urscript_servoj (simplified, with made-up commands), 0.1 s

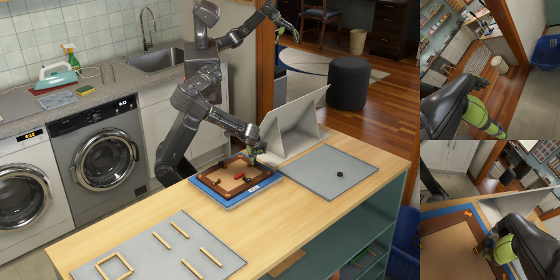R joints 60 116 -94 115 135 -51 -95, 208 -436 62, 0 0 -100, 40 92 0, 9, tips 15 30 124, 16 64 126, 7 45 63, -10 42 57, -22 41 51. L joints 75 56 -35 101 65 -102 29, 508 338 331, 0 0 -100, -100 0 0, 96, tips 15 12 123, 21 -106 124, 4 -106 125, -13 -107 122, -28 -104 102. Torso joints 462. Base. Camera -5 -1944 1061, 2 86 -50, 100 -5 -6
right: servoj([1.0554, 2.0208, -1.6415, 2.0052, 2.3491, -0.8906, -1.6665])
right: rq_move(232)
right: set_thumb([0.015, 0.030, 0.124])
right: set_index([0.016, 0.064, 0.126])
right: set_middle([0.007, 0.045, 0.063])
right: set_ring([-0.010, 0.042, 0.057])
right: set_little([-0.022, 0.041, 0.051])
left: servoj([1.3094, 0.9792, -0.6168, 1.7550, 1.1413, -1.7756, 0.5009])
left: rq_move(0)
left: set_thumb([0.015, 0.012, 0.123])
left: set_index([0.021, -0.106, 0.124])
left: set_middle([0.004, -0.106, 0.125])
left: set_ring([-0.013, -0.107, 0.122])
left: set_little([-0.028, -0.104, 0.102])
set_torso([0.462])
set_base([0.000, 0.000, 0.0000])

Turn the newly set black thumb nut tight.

right: servoj([1.0588, 1.9700, -1.6124, 1.9658, 2.3205, -1.0047, -1.7559])
right: rq_move(255)
right: set_thumb([0.016, 0.031, 0.124])
right: set_index([0.016, 0.062, 0.125])
right: set_ring([-0.010, 0.041, 0.057])
right: set_little([-0.021, 0.041, 0.051])
